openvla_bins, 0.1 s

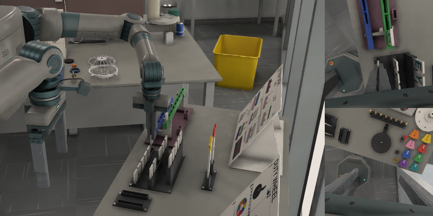R -255 130 1015, -2 89 46, -9 46 -88, 128. L -40 103 1623, -1 89 46, 97 13 -22, 4. Base. Camera 921, 2 -89 -46

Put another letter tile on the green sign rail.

128 128 128 128 128 128 255 132 110 126 127 127 129 0 128 128 128
